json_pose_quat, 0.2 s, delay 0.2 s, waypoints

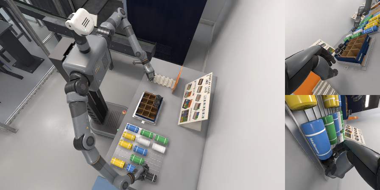R 561 -513 39, 65 -7 -76, 11 99 0, 51, tips 17 13 124, 27 80 125, 6 80 125, -13 40 67. L 414 227 129, 30 -30 -91, -65 63 -42, 20, tips 17 -29 123, 25 -65 124, 6 -65 124, -13 -40 66. Base. Camera 535 -560 1275, -11 47 -88, 97 26 2
{"right": {"position": [0.561, -0.513, 0.039], "rotation": [0.347, 0.049, 0.936, -0.021], "gripper": 0.051, "thumb": [0.017, 0.013, 0.124], "index": [0.027, 0.080, 0.125], "middle": [0.006, 0.080, 0.125], "ring": [-0.013, 0.040, 0.067]}, "left": {"position": [0.414, 0.227, 0.129], "rotation": [0.084, -0.379, 0.900, -0.199], "gripper": 0.020, "thumb": [0.017, -0.029, 0.123], "index": [0.025, -0.065, 0.124], "middle": [0.006, -0.065, 0.124], "ring": [-0.013, -0.040, 0.066]}, "base": [0.000, 0.000, 0.000]}

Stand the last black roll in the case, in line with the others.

{"right": {"position": [0.561, -0.513, 0.029], "rotation": [0.347, 0.052, 0.936, -0.022], "gripper": 0.029, "thumb": [0.017, 0.020, 0.124], "index": [0.026, 0.074, 0.125], "middle": [0.006, 0.074, 0.125], "ring": [-0.013, 0.041, 0.067]}, "left": {"position": [0.414, 0.228, 0.129], "rotation": [0.083, -0.375, 0.902, -0.197], "ring": [-0.013, -0.041, 0.066]}}
